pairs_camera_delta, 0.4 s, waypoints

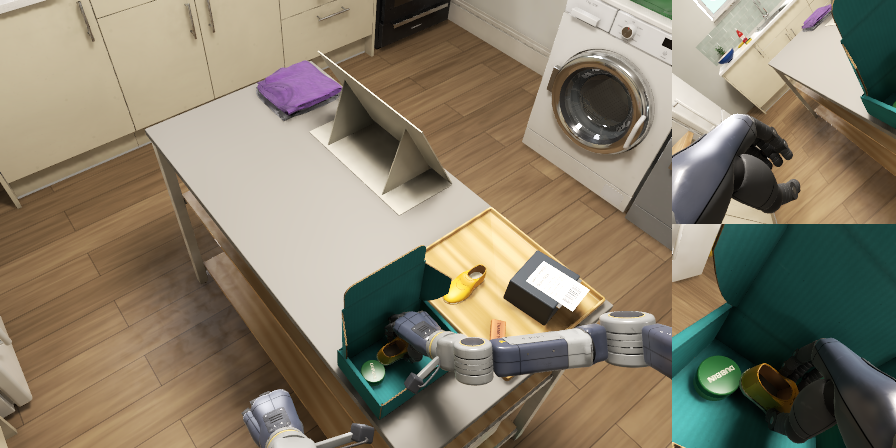R 135 258 1183, -13 49 86, -56 -76 34, 36, tips 15 21 124, 21 71 125, 4 73 125, -13 70 122, -27 67 109. L -87 333 925, -7 52 85, 41 79 -45, 24, tips 15 -27 124, 21 -67 126, 4 -66 125, -12 -67 122, -27 -69 109. Base. Camera 1111, 0 -65 -76

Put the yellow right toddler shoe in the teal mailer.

R: position x=-1 y=-1 z=+2 rotation rx=+0.0 ry=+0.1 rz=-0.1 grip=-15 thumb thumb_x=+1 thumb_y=+15 thumb_z=-3 index index_x=+0 index_y=-9 index_z=-2 middle middle_x=+0 middle_y=-8 middle_z=-2 ring ring_x=+0 ring_y=-2 ring_z=+0 little little_x=+0 little_y=+0 little_z=+0 | L: position x=-1 y=-1 z=+2 rotation rx=-0.1 ry=+0.0 rz=+0.0 thumb thumb_x=+0 thumb_y=-1 thumb_z=+0 index index_x=-1 index_y=+0 index_z=-1 middle middle_x=+0 middle_y=+0 middle_z=+0 little little_x=+0 little_y=+0 little_z=+0
